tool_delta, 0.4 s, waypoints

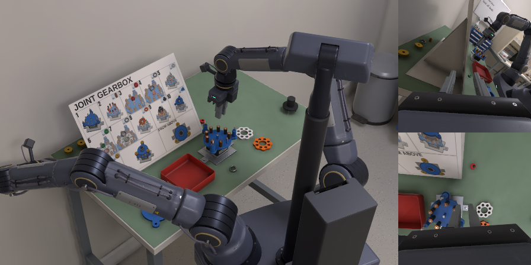R 71 1164 1432, -7 100 5, 60 0 80, 16. L -364 1164 1203, 79 22 57, 60 -50 -63, 40. Base. Camera 1282, 0 66 75, 100 0 0

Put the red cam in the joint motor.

R543536514498488578520 L500500500 B500500500
